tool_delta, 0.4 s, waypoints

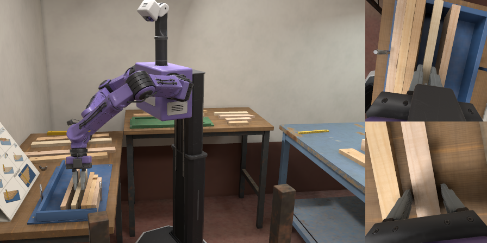R -564 691 1857, -36 93 -8, -21 0 98, 66. L -407 650 1328, 4 94 -33, -99 0 -13, 17. Base. Camera 1530, 0 27 96, 100 -1 0

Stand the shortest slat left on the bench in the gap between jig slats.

R500499502500500500474 L502499504500500500515 B500500500
